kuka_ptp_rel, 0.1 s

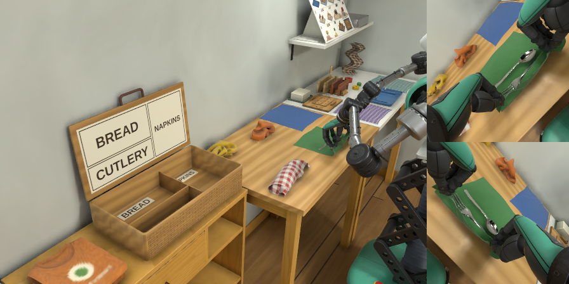R joints 81 57 -98 124 46 -64 64, 416 -128 855, -16 -4 -99, 96 25 -16, 0, tips 13 36 123, 21 45 124, 3 45 124, -13 47 121, -28 49 110. L joints 39 33 -55 119 28 -89 47, 414 46 854, -17 5 -99, -95 25 17, 0, tips 15 -41 126, 22 -47 125, 3 -48 126, -13 -47 122, -28 -49 109. Torso joints 272. Base. Camera -127 1665 1712, 53 -71 -46, -80 -60 0

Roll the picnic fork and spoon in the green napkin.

R: PTP_REL {A1 0.56, A2 -1.19, A3 0.57, A4 -2.43, A5 3.58, A6 -0.40, A7 -2.25}
L: PTP_REL {A1 1.05, A2 -1.00, A3 0.19, A4 -2.06, A5 1.11, A6 -0.68, A7 -0.99}
